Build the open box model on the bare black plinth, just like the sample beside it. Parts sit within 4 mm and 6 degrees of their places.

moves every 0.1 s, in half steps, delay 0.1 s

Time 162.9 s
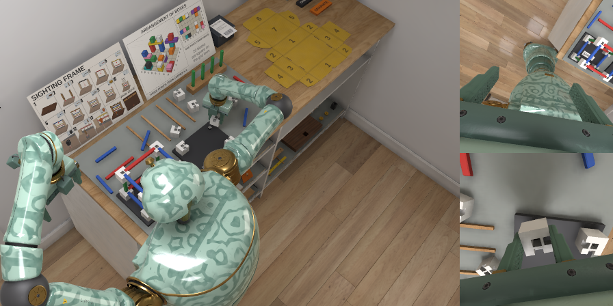C556 R521883540500600500590500456038e570800496 L421767383500600500546500589110e420742317

R477504493500534500500
R482512497500530500500
R490518499500524500500
R496514498500514500500
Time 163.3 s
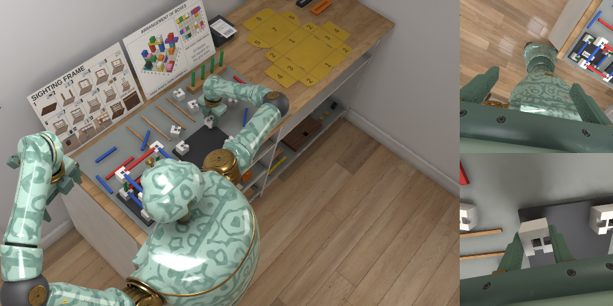C556 R517885539501600500577499436038e567801498 L420767383500600500546500589110e420742317

hold
hold
hold
hold
R503506501
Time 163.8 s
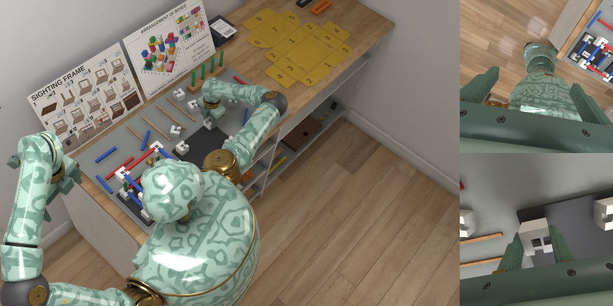C556 R516887539500600500574500433038e567801498 L421767383500600500546500589110e420742317

R503512501
R500514500
R499514498
R499514498
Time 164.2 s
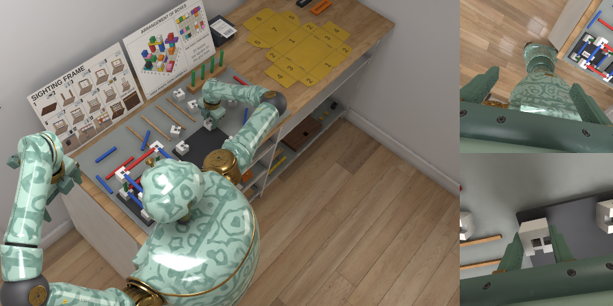C556 R516889539501600500574500433038e566801499 L421767383500600500546500589110e420742317

R500514500
R500514500
R500512500
hold
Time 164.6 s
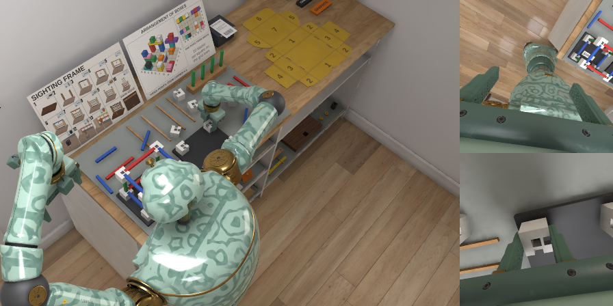C556 R516893539500600500574500433038e565802500 L421767383500600500546500589110e420742317

hold
hold
R500500500500500500516
hold
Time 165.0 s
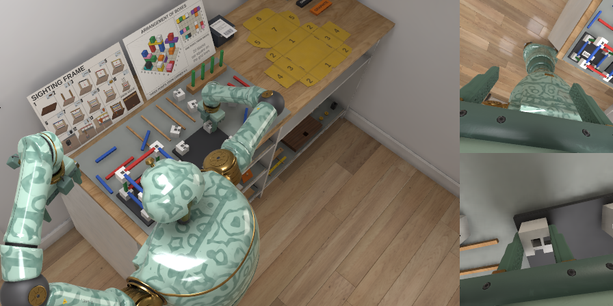C556 R516893539500600500574499433042e565802500 L421767383500600500546500589110e420742317

hold
hold
R502488499
R502466499
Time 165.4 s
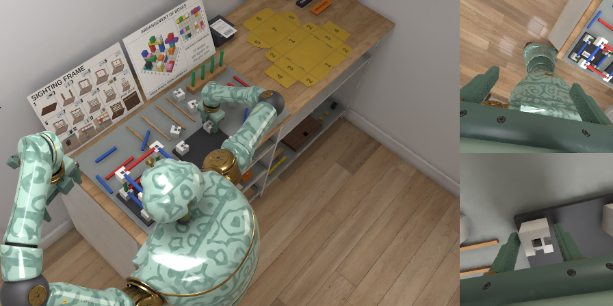C556 R516892539500600500574500433054e565802500 L420767383500600500546500589110e420742317

R490448499500494500500
R468442494500480500503
R447454490500472500500
R429476487500468500500
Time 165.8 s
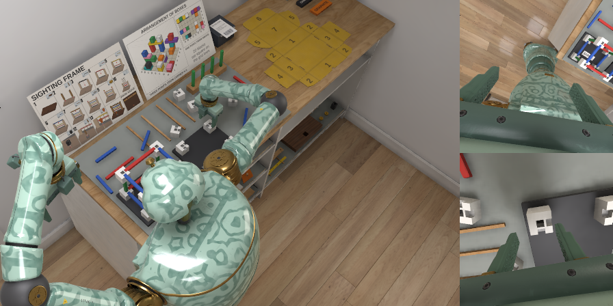C556 R510881538500600500582500443057e565801499 L421767383500600500546500589110e420742317

R421494485500466500500
R418504484500466500500
R418508484500466500500
R420512483500466500500
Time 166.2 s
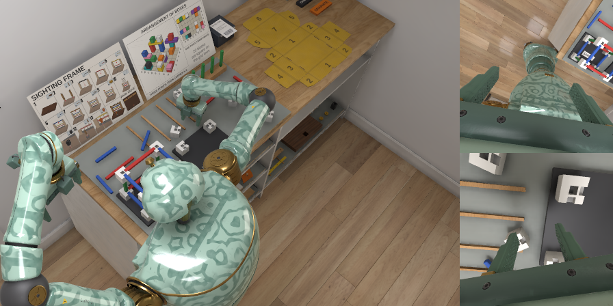C556 R492881535501600500594500466057e554804505 L421767383500600500546500589110e420742317

R432518487500470500500
R455528492500478500500
R478528495500486500500
hold
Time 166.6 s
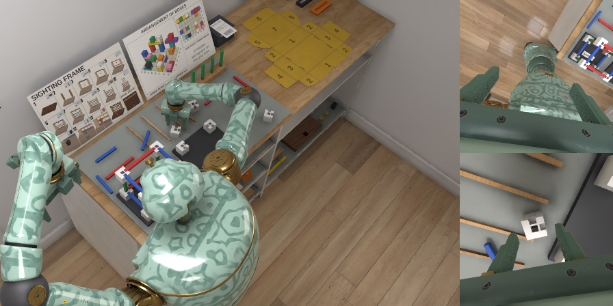C556 R481887533501600500599499484057e545808508 L420767383500600500546500589110e420742317

hold
hold
hold
R500500500
R500502500
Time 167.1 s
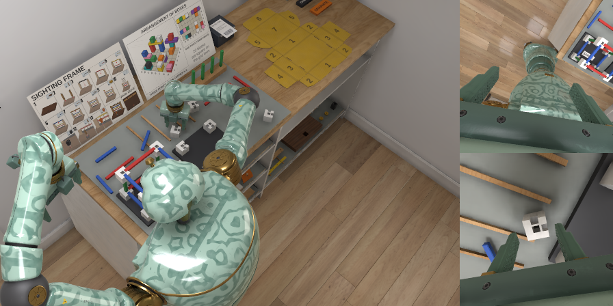C556 R481887533501600500599499484057e545808508 L420767383500600500546500589110e420742317

R500516500
R499532498
R499540498498502501500
R500536500
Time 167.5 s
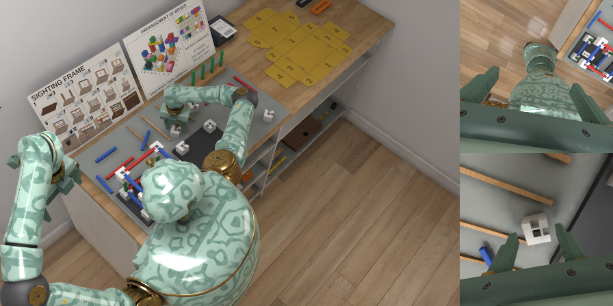C556 R481893533501600499599499483057e543810509 L420767383500600500546500589110e420742317

R502526499
R502514499
hold
R500500500
